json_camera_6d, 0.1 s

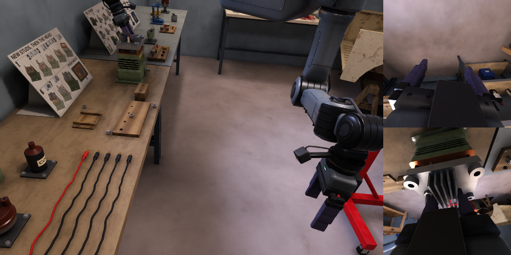R -326 -487 1440, 35 78 52, 5 -57 82, 48. L 286 184 622, -19 84 50, -25 45 -86, 94. Base. Camera 673, 8 -82 -57
{"right": {"position": [-0.326, -0.487, 1.440], "rotation": [-0.935, 0.266, 0.235, 0.046, -0.566, 0.823], "gripper": 0.048}, "left": {"position": [0.286, 0.184, 0.622], "rotation": [0.949, 0.289, -0.123, -0.249, 0.453, -0.856], "gripper": 0.094}, "base": [0.000, 0.000, 0.000]}

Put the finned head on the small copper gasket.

{"right": {"position": [-0.327, -0.486, 1.441], "rotation": [-0.935, 0.266, 0.236, 0.046, -0.567, 0.822], "gripper": 0.038}, "left": {"position": [0.285, 0.184, 0.623], "rotation": [0.949, 0.290, -0.122, -0.249, 0.454, -0.856], "gripper": 0.094}, "base": [0.000, 0.000, 0.000]}
